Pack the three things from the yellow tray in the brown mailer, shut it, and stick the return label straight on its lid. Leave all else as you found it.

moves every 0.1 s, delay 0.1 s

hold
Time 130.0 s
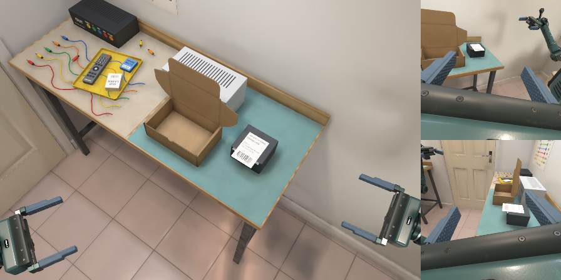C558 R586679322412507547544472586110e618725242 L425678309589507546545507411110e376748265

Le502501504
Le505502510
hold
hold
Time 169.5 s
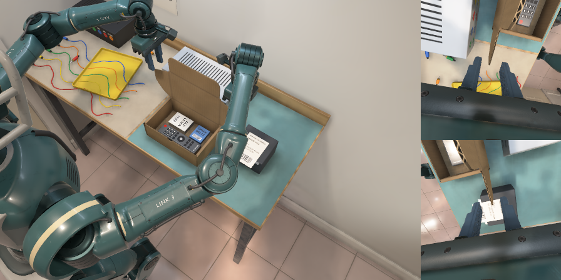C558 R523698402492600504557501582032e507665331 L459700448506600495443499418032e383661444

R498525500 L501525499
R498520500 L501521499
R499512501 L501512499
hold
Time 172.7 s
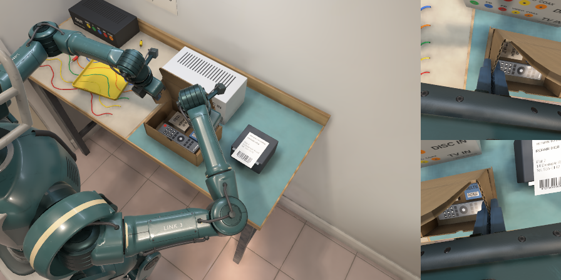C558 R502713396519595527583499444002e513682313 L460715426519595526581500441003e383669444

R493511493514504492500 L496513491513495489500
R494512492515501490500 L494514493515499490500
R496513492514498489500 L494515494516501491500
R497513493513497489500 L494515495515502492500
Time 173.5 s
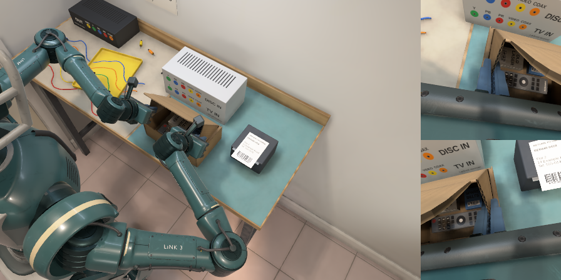C558 R499722391540572557582499443002e512691294 L457724421540572557582500443003e384674444

hold
hold
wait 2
R499499500500500501513
R498498498
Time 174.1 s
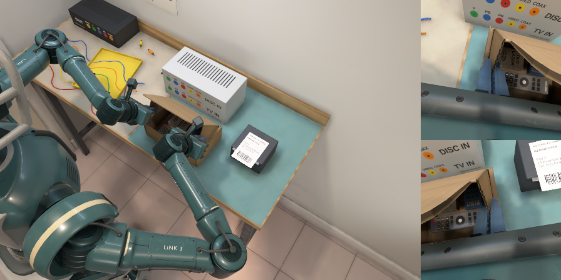C558 R499722390540571558583499444002e512692293 L457724421541571557582500442003e384675444

R495492493
R493485487 L499501501
R493479480500502503500 L499501501500500501500
R496478475501503507500
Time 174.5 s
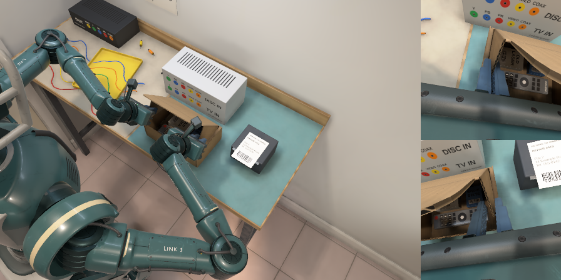C558 R497719388540571558583499444015e513690292 L457724421541571557582500442003e384675443

R506486476501504512500
R516496480502506516500
R522501483502507518500
R521501483502507518500
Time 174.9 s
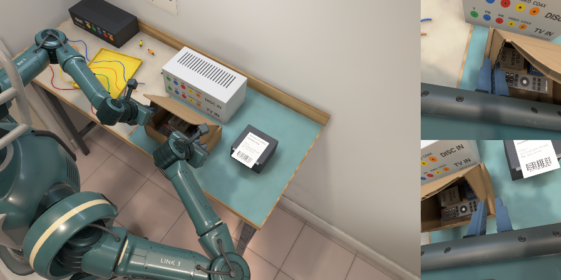C558 R499713378532576557578513439015e513685280 L457724421541571558582500442003e384675443

R520500484502506517500
R518500486502506517540
R511500493502507517540
R505500500502507517540
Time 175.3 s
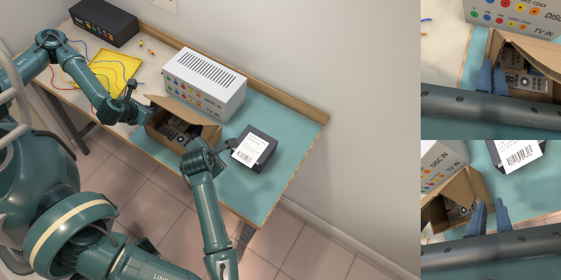C558 R507713371516580557565534433019e510680267 L457724421541571558582500442003e384675443

R500501505502506518540
R498501507502506518540
R497501508502507517540
R497500508502507517540
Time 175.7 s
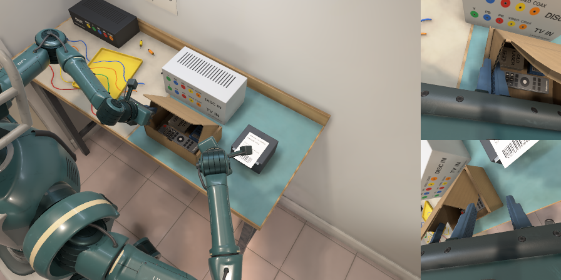C558 R508713372501581559547551428055e510680266 L457724421540571558582500442003e384675443

R497500508502506517534
R498500508502506517500
R497500508502507517500
R497500508502507518500
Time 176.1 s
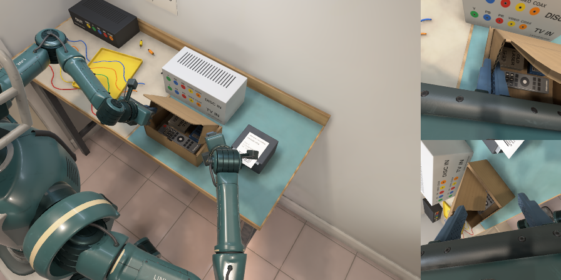C558 R507713376486578561526563426091e510682268 L457724421540571558582500442003e384675443

R497500508502506518500e501501502
R498499508502506517500e501502502 Le501497499
R498499508502507517500
R498500508502507517500
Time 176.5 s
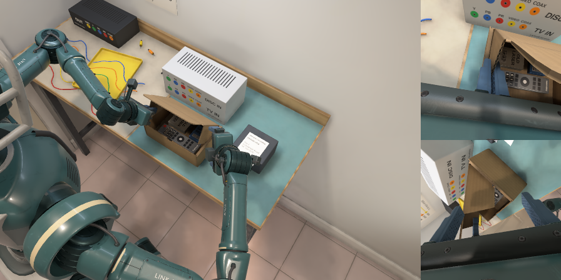C558 R506713379473571566501568427098e510684269 L457724421540571558582500442003e384674444

R498499508502507517500
R497500510503507517500
R493504514502507518500
R490508518502506517500
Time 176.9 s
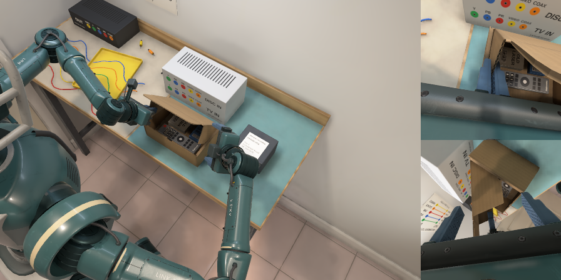C558 R505712383464560571476568430098e510687271 L457724421540571558582500442003e384674444

R488510520502505514500
R488511520502504511500
R489511519501502506500
R491510516500501502466
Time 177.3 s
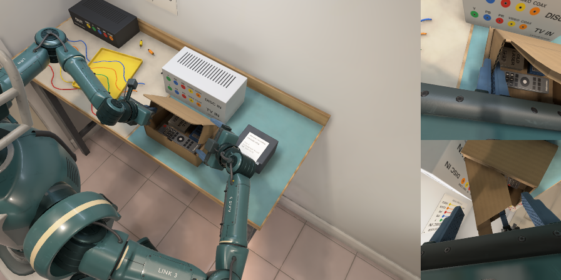C558 R500716391457549576457562435098e510693276 L457724421540571558582501442003e384674444

R494507511
R497504505
hold
hold
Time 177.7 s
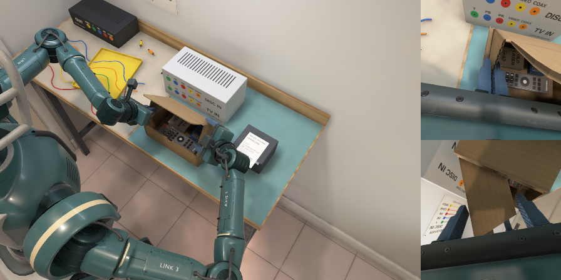C558 R497719396457549576455561435075e509695280 L457724421540571558582501442003e384674444

R500500500
hold
R500500500500500500494
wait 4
L500501501500500500513
hold
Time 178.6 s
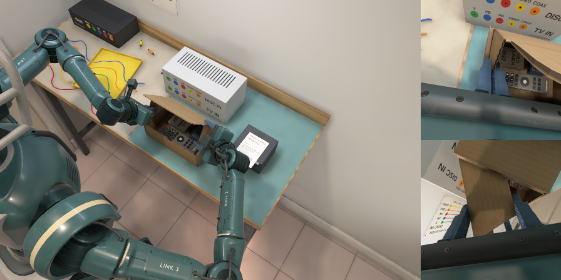C558 R497719396457549576455561435067e509695280 L457724421540571558582501442003e384674444

hold
hold
L498495496
L493488490e503492499
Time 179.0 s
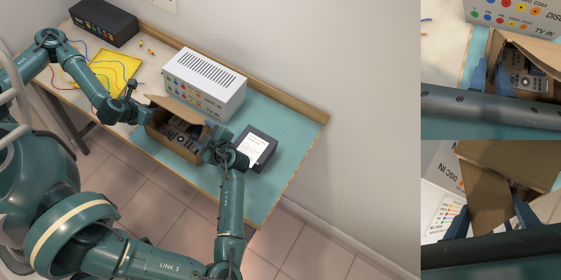C558 R497719396457549576455561435067e509695280 L457724421540571558582501442016e384674444

Re500498500 L487479485500501501500e503477500
Re501499500 L481473485500504503500e498471502
L478474491499508506500
L478480501498513508500
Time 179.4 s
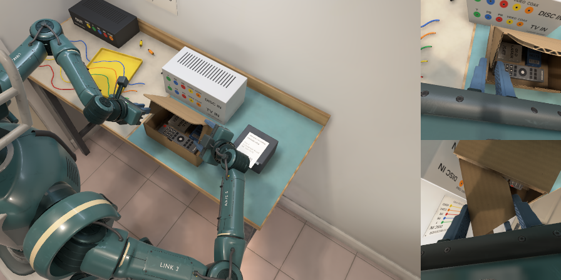C558 R497719396457549576455561435067e510695280 L450715415541572556579503439016e384666444

L481484509498515509500
L484485511499516510500
L491485511499516510500
L501484512498516510500
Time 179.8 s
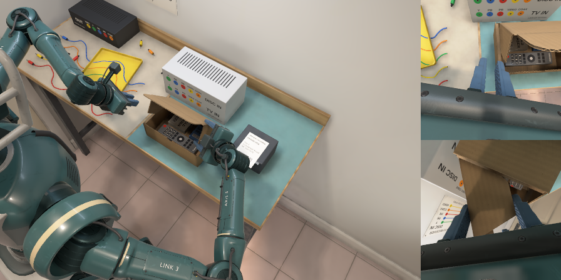C558 R497719396457549576455561435067e510695280 L443708418542579545563510423016e370660448

L509483513498516510500
L514482514498517509500
L516482514498517509500
L516482514498516509500
